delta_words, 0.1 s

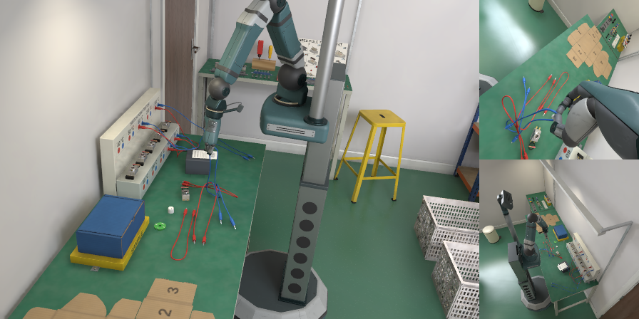R -45 737 1451, -4 88 48, -20 46 -86, 0, tips 17 39 107, 19 52 109, 7 45 63. Base. Camera 1824, 4 47 88, 100 -8 0

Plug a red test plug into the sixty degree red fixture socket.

R left 1 up 27 away 1 tipaway 2 cw 1 tipright 2t501512493i503489493m500499501 B500500500
